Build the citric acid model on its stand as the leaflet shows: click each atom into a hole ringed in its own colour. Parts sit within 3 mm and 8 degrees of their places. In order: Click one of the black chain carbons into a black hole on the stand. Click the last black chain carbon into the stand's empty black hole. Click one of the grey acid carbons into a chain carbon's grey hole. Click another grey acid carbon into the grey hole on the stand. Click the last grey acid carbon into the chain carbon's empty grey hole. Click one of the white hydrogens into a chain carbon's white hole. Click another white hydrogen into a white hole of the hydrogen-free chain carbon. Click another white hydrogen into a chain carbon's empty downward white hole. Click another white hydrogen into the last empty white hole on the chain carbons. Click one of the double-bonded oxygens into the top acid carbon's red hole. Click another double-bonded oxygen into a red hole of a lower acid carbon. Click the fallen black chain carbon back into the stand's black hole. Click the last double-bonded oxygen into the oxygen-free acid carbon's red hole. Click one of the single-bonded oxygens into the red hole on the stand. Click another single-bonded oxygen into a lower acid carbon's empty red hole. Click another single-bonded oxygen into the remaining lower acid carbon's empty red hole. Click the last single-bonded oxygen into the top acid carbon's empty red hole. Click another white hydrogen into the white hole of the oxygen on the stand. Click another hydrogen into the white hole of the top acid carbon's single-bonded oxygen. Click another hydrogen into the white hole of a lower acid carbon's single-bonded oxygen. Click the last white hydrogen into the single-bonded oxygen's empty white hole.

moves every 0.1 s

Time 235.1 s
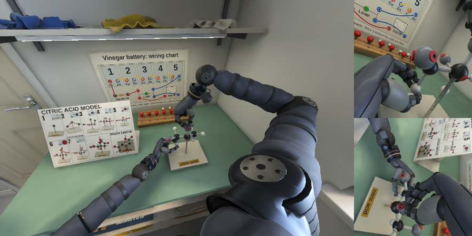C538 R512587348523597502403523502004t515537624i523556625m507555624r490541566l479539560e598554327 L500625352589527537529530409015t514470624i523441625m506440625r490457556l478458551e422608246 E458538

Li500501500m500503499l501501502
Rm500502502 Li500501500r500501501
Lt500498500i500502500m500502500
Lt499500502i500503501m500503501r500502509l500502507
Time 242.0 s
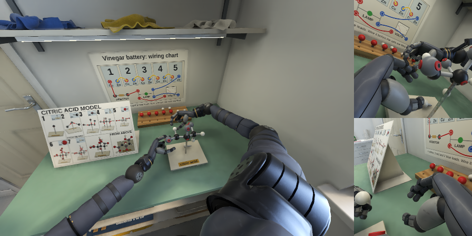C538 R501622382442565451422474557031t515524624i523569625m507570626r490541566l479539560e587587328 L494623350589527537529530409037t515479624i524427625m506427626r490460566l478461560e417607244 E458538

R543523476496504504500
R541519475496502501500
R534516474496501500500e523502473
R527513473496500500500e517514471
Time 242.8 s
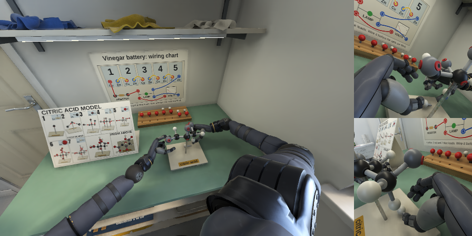C538 R521631365438560449425476562031t515524624i523569625m507570626r490541566l479539560e603590308 L494623350589527537529530409037t515479624i524427625m506427626r490460566l478461560e417607244 E458538

hold
R498501499
R494505496
R491509492
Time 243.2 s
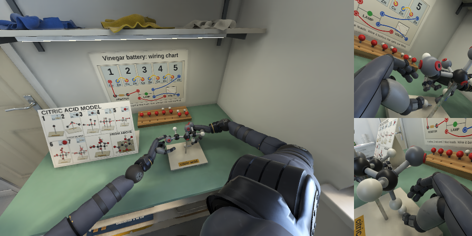C538 R520633364439560449425476562031t515524624i523569625m507570626r490541566l479539560e603591308 L494623350589527537529530409037t515479624i524427625m506427626r490460566l478461560e417607244 E458538

R490510491
R491509492
R491508493
R492507494
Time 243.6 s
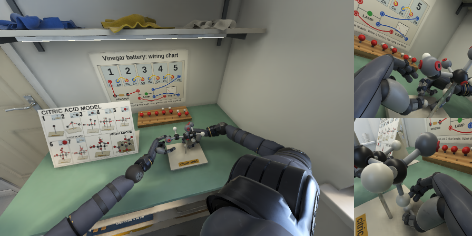C538 R516637360439560449425476562031t515524624i523569625m507570626r490541566l479539560e602594307 L494623350589527537529530409037t515479624i524427625m506427626r490460566l478461560e417607244 E458538

R495504496
hold
R500501499
Rt499504500i500497500m500495499
Rt499505500i500496500
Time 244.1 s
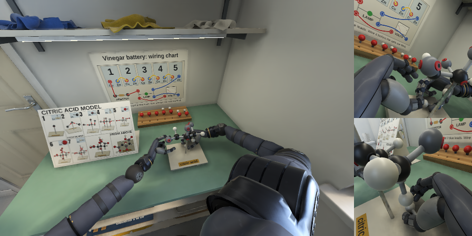C538 R515637360439560449425476562029t516525624i523569625m507569625r490541566l479539560e602595306 L494623350589527537529530409037t515479624i524427625m506427626r490460566l478461560e417607244 E458538

Rm500495500
Rt499504500i500496500m500496500
Rt499503500i500496500m500496500
Rt499503500i500496500m500495500
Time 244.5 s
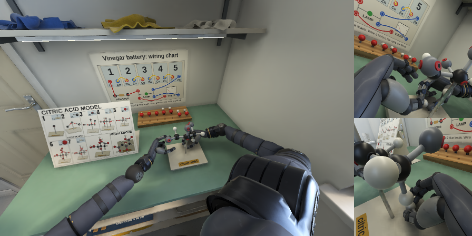C538 R515638360439560449425476562018t516530624i523563625m507563625r490541566l479539560e602595306 L494623350589527537529530409037t515479624i524427625m506427626r490460566l478461560e417607244 E458538

Rt499499500i500496500m499500500
Ri500496500
Ri500496501
Rt499502500i500501500m500499500
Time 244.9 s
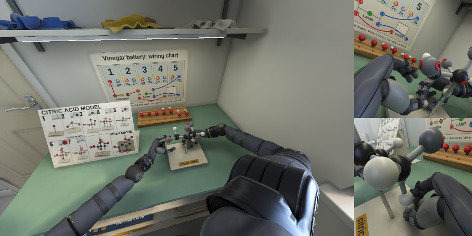C538 R515637360439560449425476562017t516529624i524560626m506563625r490541566l479539560e602595306 L494623350589527537529530409037t515479624i524427625m506427626r490460566l478461560e417607244 E458538

Rt500506499i500499499m500497499r500500498l500500498
Rt500507498i499498498r500500497
Ri499496499m500496499l501500497
Rt500505499r500500497
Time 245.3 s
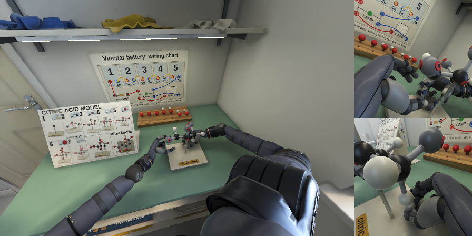C538 R515638360439560449425476562015t516531624i523560625m506562625r490541564l479539558e602595306 L494623350589527537529530409037t515479624i524427625m506427626r490460566l478461560e417607244 E458538

Rr500500497l501501497
Ri500497499r500500497
Rr500500497l500500498
R501499500r500501498l500501498
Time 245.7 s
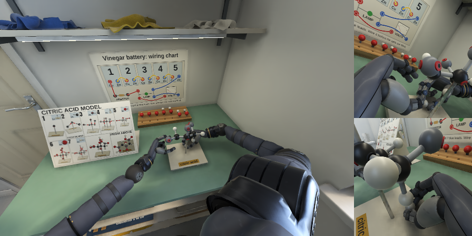C538 R515637360439560449425476562015t516531624i524559625m506562625r490541561l479540555e602595306 L494623350589527537529530409037t515479624i524427625m506427626r490460566l478461560e417607244 E458538

R504493503
R508487506e504490504
R509484508
R509485508
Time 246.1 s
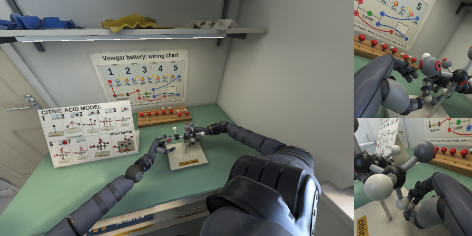C538 R518633362439560449425476562015t516531624i524559625m506562625r490541559l479541553e603591307 L494623350589527537529530409037t515479624i524427625m506427626r490460566l478461560e417607244 E458538

R505491504
R502497501
hold
hold
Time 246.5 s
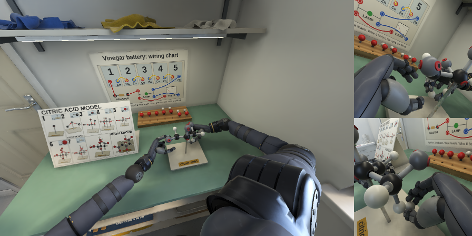C538 R519631363439560449425476562015t516531624i524559625m506562625r490541559l479541553e604590307 L494623350589527537529530409037t515479624i524427625m506427626r490460566l478461560e417607244 E458538

R499498508500500502500e494507504 L494499497500499495500t500498500i500502501m500502500
R497495518499500504500e486514509 L488497493500499489500t500495499i500501500m500503499r500500499l501500499
R489490527498500505500e479514517 L481493490499500483500t500498500i500502500m500502500r499500500l501500500
R480485531499501506500e475511524 L477490487496502478500
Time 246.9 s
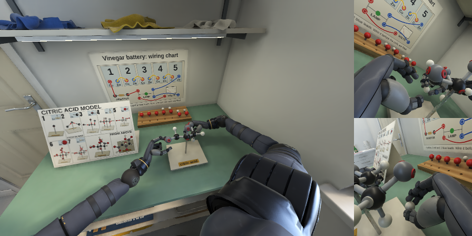C538 R516627372435555448427473562015t516531624i524559625m506562625r490541559l479541553e598595312 L488620347592510537534523409032t515476624i524429625m506429625r490460566l479461559e412604243 E458538

R471477532499500508500e471508527 L476486483493504475500
R465470529498500509500 L478481480491506473500
R462463521498499508500t500507498i500499499r499501499 L482478480491507472500r501500500
R462461513498498507500t500508498i499498500 L487477481492508471500
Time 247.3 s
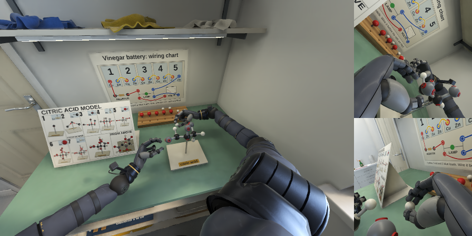C538 R503616382430546446429466562015t516531624i524559625m506562625r490542559l479541553e585598323 L480612339593481531532500405033t515477624i524429625m506429626r490460566l479461560e403597240 E458538

R465462506499498507500t500509498m500496498r500501498l500500499 L491477481492509472500
R469466502499499506500t500507498r500501498 L495476482493510472500
R474472500499499505500t500505499r500500499 L497476482494511472500
R479476500499499504500 L499475482494512472500
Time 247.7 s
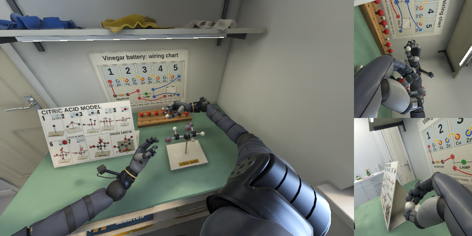C538 R488600384428539442431461561015t516531624i523560626m506562625r490542557l478541552e577598328 L477599330579443521510478403033t515477624i524429625m506429626r491460566l479461560e399594238 E458538

R484482500499499503500i500498499r500500501e493497506 L500475483494513473500
R489487500500500503500t500506498m500497499r500500501l500500501 L500476484494513473500
R495493500500500502500 L501477485495512475500
L501480486496512478500
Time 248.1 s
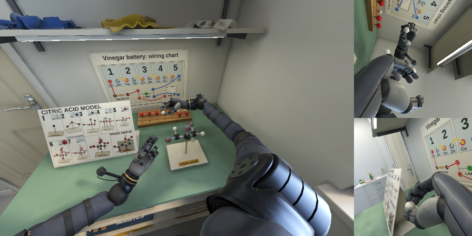C538 R484595384427536442431459560015t516531624i524560625m506562625r490542558l478541553e575597330 L476588323555418514482472406033t515477624i524429625m506429626r491460566l479461560e398594238 E458538

L501483488497511481500
R500500500 L501486490497509485500
L501489493498506489500
L500492495499504492500
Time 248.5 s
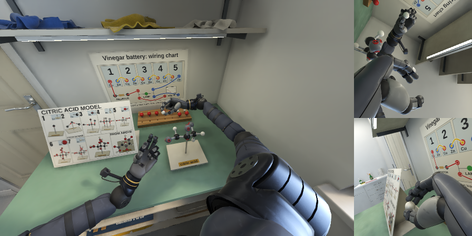C538 R484595384427536442432459560015t516531624i524560625m506562625r490542558l478541553e574597330 L476582319538409512465473410033t515477624i524429625m506429626r491460566l479461560e398594237 E458538

L500496497500503495500
hold
hold
hold
B500500495
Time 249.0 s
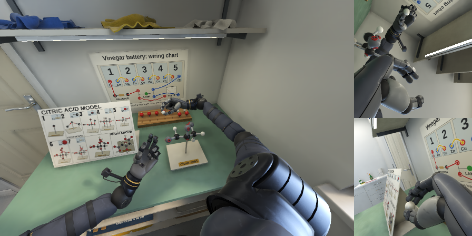C538 R484595384427536442432459560015t516531624i524560625m506562625r490542558l478541553e574597330 L476581318536407511463475411033t515477624i524429625m506429626r491460566l479461560e399594238 E458538

B500500482
R501500500 L501499500 B500500463
B500500448
R504500501 L503500501 B500500441
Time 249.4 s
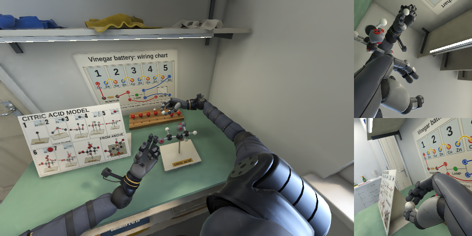C538 R484595384427536442431459560015t516531624i524560625m506562625r490542558l478541553e575597330 L476581319536407511463475411033t515477624i524429625m506429626r491460566l479461560e399594238 E458538

B500500442
B500500451
R498499498 B500500466
B500500485
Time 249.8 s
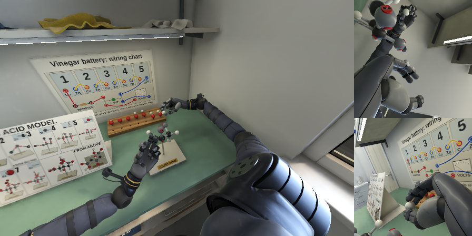C538 R484595384427536442432459561015t516531624i524560625m506562625r490542558l478541553e574597330 L476581319536407511463475411033t515477624i524429625m506429626r491460566l479461560e399595238 E458538

R497500499 L497500499
hold
hold
hold
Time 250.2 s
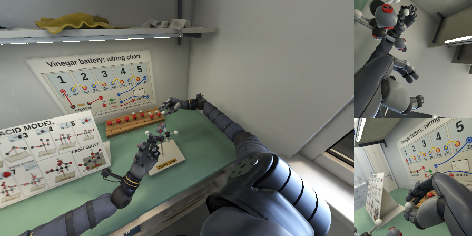C538 R484595383427536442432459560015t516531624i524560625m506562625r490542558l478541553e575598330 L476581319536407511463475411033t515477624i524429625m506429626r491460566l479461560e399594238 E458538

hold
R494492493499499502500 L501498500498503496500
R487484486498498503500 L501496499496506491500
R482476477498498505500 L502493498495509486500
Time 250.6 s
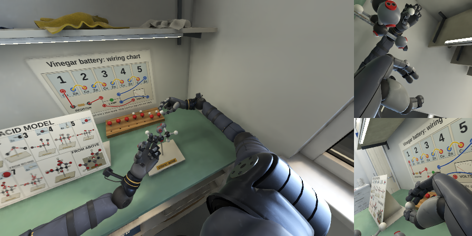C538 R481591380427533440432459560015t516531624i524560625m506562625r490542558l478541553e574598330 L476581318531406513457475413033t515477624i524429625m506429626r491460566l479461560e399595238 E458538

R479469470497498507500 L503491498494511483500
R478464463497497508500 L505490498492514480500
R479461458496496510500e503505495 L505489498491516478500
R483461454496496512500 L504488498492517477500
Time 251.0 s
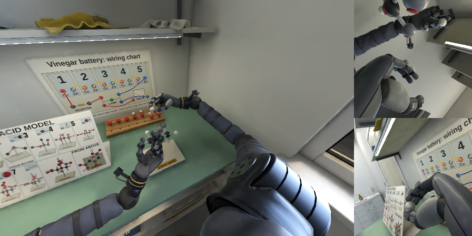C538 R472576365427522436434453559015t516531624i524560625m506562625r490542558l478541553e576600328 L476576318506402520435481427033t515477624i524429625m506429626r491460566l479461560e402596240 E458538

R487463452496496512500t500507498m500495498e497518487 L504488497493517477500
R493467454496497512500t500508498i500497499r500500499l501500499e494522484 L504488498493517477500
R499471458496497512500 L504488498493517477500
R503476464496497510500t500507498r500501498 L503488498493517477500
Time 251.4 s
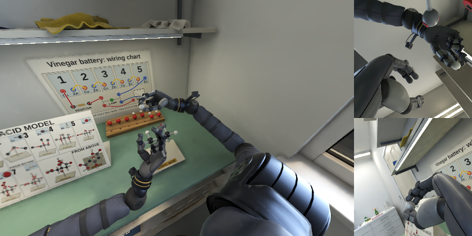C538 R469561345427505431440445559014t516532624i524559625m506562625r490542558l479541553e575608322 L477571318479408533415501447033t515477624i524429625m506429626r491460566l479461560e405598242 E458538

R504481470497497509500i499498499 L503488499493518477500
R504486478498498507500t500506498m500496498r499500500 L502487500494518477500e506501505
R503491485499498505500t500506499i499499500 L502487500495517477500e506501505
R502496492r500499501 L501488500495517477500e506503504
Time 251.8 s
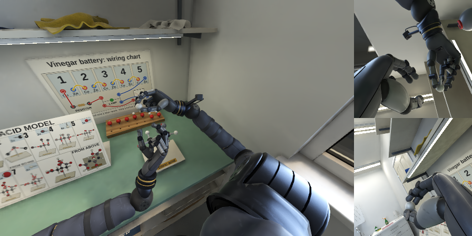C538 R470554335430495429444441559015t516531624i524560625m506561625r490542557l479541552e574612318 L477566318460423549409529470033t515477624i524429625m506429626r491460566l479461560e408599244 E458538

L500488501495518477500
L499488502495517477500
R500499500 L499489502495517477500
L498490503496515478500
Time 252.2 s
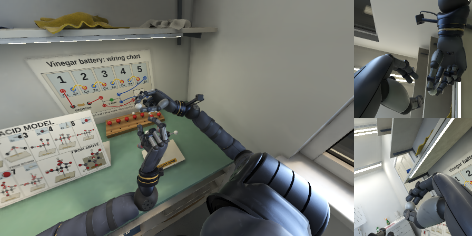C538 R471553334430495429444441559015t516531624i523560626m506562625r490542558l479541552e574612318 L477562320451443566419558490033t515477624i524429625m506429626r491460566l479461560e410601244 E458538

L498490504497513481500
L497493504497511484500
L496494504498508487500
L495494507499505492500e501497503
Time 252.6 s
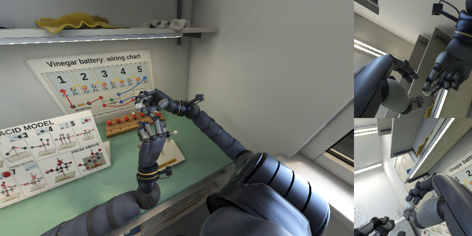C538 R471553334430495429444441559015t516531624i523560626m506562625r490542558l479541552e574612318 L475559322451459577435576499033t515477624i524429625m506429626r491460566l479461560e412603244 E458538

L495494509499502496500e499493505
L496497506e499496503
hold
L500500500
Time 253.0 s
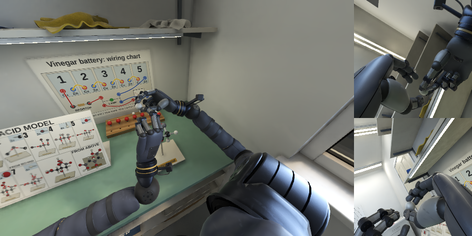C538 R471553334430495429444441559015t516531624i523560626m506562625r490542558l479541552e574612318 L474558325451461578438578500033t515477624i524429625m506429626r491460566l479461560e412601246 E458538

hold
hold
hold
L496496506501501497500
L493493511501501495500
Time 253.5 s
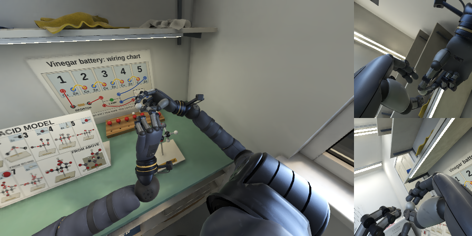C538 R471553334430495429444441559015t516531624i523560626m506562625r490542558l479541552e574612318 L473557327450462578440580501033t515477624i524429625m506429626r491460566l479461560e412601246 E458538

L492493512501501496500
L493494510
L493494509
L494495508
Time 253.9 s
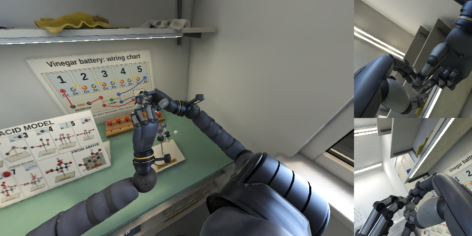C538 R471553334430495429444441559015t516531624i523560626m506562625r490542558l479541552e574612318 L470554331450463578442581502033t515477624i524429625m506429626r491460566l479461560e413599248 E458538

L497498505
hold
L500500500
Lt500496500i500504500m500505500
Lt500495500i500505500m500506500
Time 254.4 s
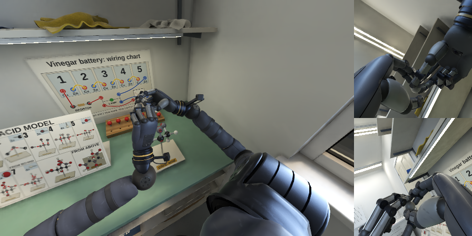C538 R471553334430495429444441559015t516531624i523560626m506562625r490542558l479541552e574612318 L469554332450463578442581502031t515476624i524430625m506430626r491460566l479461560e412599248 E458538

Lt500495500i500505500m500506500
Lt500495500i500505500m500500499
Lt500496500i500505500
Lt500496500i500505500
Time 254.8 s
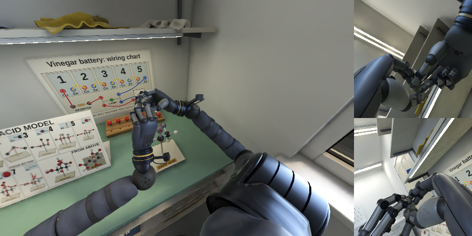C538 R471553334430495429444441559015t516531624i523560626m506562625r490542558l479541552e574612318 L469554332450463578442581502021t515471625i524437625m507432625r491460566l479461560e412599248 E458538

Lt500501500i500505500
Lt500497499i499502499m500502499
Lt501493498i499503499m500504499r500500498l500499498
Li499502499m500503499r500500497l500500497
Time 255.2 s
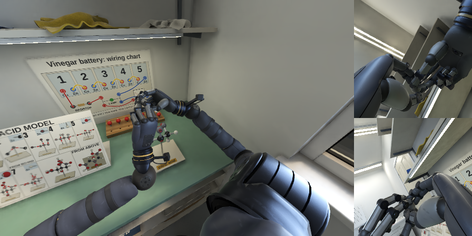C538 R471553334430495429444441559015t516531624i523560626m506562625r490542558l479541552e574612318 L469554332450463578442581502019t515470624i524438626m506432625r491460566l479461559e412599248 E458538

Lt500495499m500502500
Lr500500497l500500498
Lt500495499i499503499m500503499r499500497l501500498
Lt501494499i499504499l501499498
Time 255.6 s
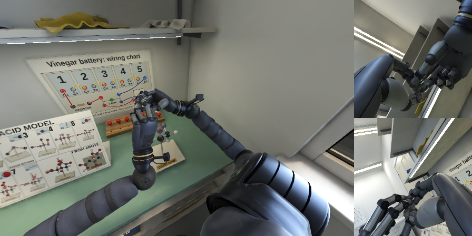C538 R471553334430495429444441559015t516531624i523560626m506562625r490542558l479541552e574612318 L469554332450463578442581502019t515469624i524438626m507432625r490460561l479461556e412599248 E458538

Lr500499497l500499498
Rt500505498m500497499l500500501 Ll500499498
Rt500502500i500499500m500499500l500500501 Lt501494498m500503499r500499498
Rt500499500i500501500m500501500l500500499 Ll500499498
Rt500498500i500502500m500502500l500500499 Lr499499498
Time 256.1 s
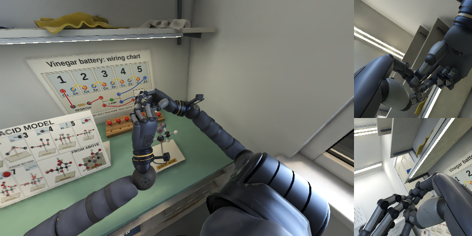C538 R471553334430495429444441559016t516531625i523560626m506562625r490542558l478541553e574612318 L469554332450463578442581502018t515469624i524438626m507432625r490459559l479459553e412599248 E458538

Rt500497500i500504500m500503500 Lm500504499
Rt500496500i500505500m500505500 Li499505498r500499499
Rt500494500i500510500m500505500r500500502l500500502 Lt501494499
Rt499496500i500509500m500504500r500500504l501497503 Lr500499499
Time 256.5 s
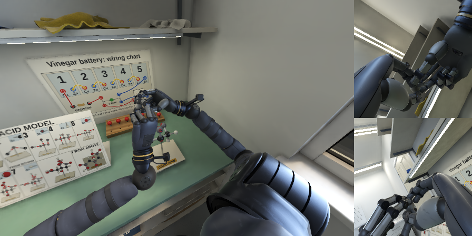C538 R471553334430495429444441559026t516526625i523567626m506567625r490542558l478541552e574612318 L469554332450463578442581502016t515468624i523438625m507435624r490458557l478459552e412599248 E458538

Ri500505500r500499503l501499505 Lt501497499i500504499m500499500
Ri501500500r500500502 Lt501498499i500503499r500500501l500500501
Rm500501500r500500502l500500503 Lr500501502l501501502
Rr500500502l500500502 Lr500501503
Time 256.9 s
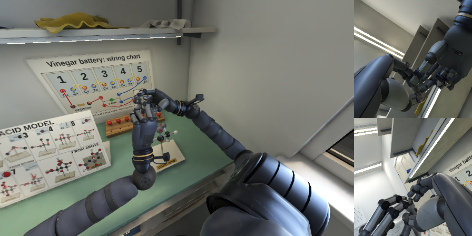C538 R471553334430495429444441559032t515524625i524571626m506569625r490541562l479539557e574612318 L469554332450463578442581502018t515469624i524438625m507435624r490458558l478459553e412599248 E458538

R501500501i500499500r500500502l500500502
R506500506r500500502e498503497
R511501511e496507494
R513502513
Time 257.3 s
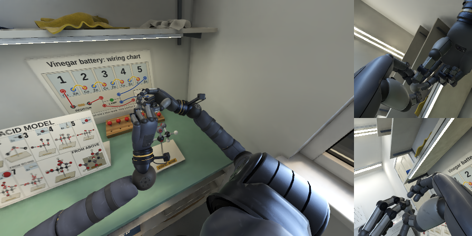C538 R473554337430495429445441559031t515524625i524570626m506570625r490541565l478539559e573613317 L469554332450463578442581502018t515469624i524438625m507434624r490458560l479460554e412599248 E458538

R513501513r500499501
R508500508
Rr500499501
hold
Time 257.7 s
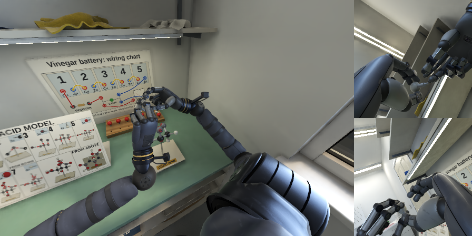C538 R477554340430495429444441559031t515524625i524570626m506570625r490540566l478539559e574614316 L469554332450463578442581502018t515469624i524438625m507434624r490458560l479460554e412599248 E458538

hold
R500500500 Lt501496499
Lt501495499i499504499m500501500
Lr500500499
hold
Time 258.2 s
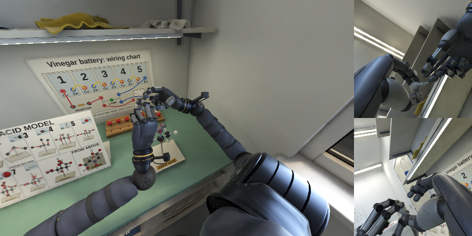C538 R477554341430495429444441559031t515524625i524570626m506570625r490540566l478539559e574614316 L469554332450463578442581502017t515468624i524438625m507435624r490458560l479460554e412599248 E458538

hold
R502500502503500499500t500506500i500494500m500495500 L501503498496502496500
R504501504508499497500 L500507497491504492500
R506504506514498494500t500506500i500494500 L497512499486505488500e500509493
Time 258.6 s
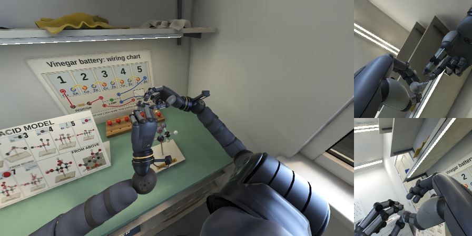C538 R478555342431503428442438553022t515529625i524565626m506566625r490540566l478539559e574612318 L469557331450474583449586496017t515468624i524438625m507435624r490459559l479460554e413601247 E458538

R506507507518497491500t500505500i500494500m500495500 L494516502483506485500e500509492
R507510508521497490500t500504500i500494500 L491520506480507483500e499510490
R507513508524496489500t500505500i500494500m500495500 L488523509478507482500e497508490
R506516507525496487500t500505500m500495500 L485525511478507481500e495505491
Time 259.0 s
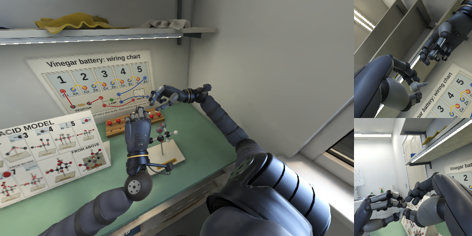C538 R481561345438537431430435529010t515534625i524558626m506560625r490540566l478539559e576603325 L465567335458513590470592473017t515468624i524438625m507435624r490459559l479460554e412604243 E458538

R506517506525497487500m500495500 L483526512478507481500e492501492
R506518504525497487500t500504499i499497499m500499500 L483527513478508481500e490497493
R505519503525497486500t500501500i500499500m500498500 L482527514477507481500e488494494
R504519502524497487500m500499500 L482528514477507480500e487492495
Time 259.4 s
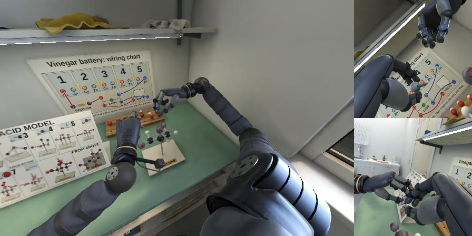C538 R484569348449567446418443505004t515538624i524555625m506558625r490540566l478539559e579593331 L459579340474547584489585449017t515468624i524438625m507435624r490459559l479460554e408604240 E458538

R504519501522496488500i500501500 L482530514478507480500e486490495
R502517500520496489500 L482531514479507480500e485488495
R501515499518497490500 L482532513478507479500
R500512498514498492500 L484532511479507478500
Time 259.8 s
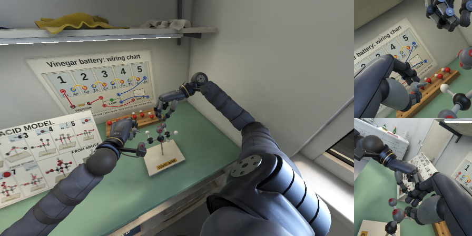C538 R486579349466589470410461484004t515537625i524556625m506556625r490540566l478539559e580586333 L452596346505578562507561421017t515468624i524438625m507435624r490459559l479460554e402599238 E458538

R499510498510498495500 L487533510480506478500i499505499l500499499
R497510497506498497500 L491534509480505477500t501496500
R497511497 L494536507480505477500
R498507498501500500500 L499536503481505476500
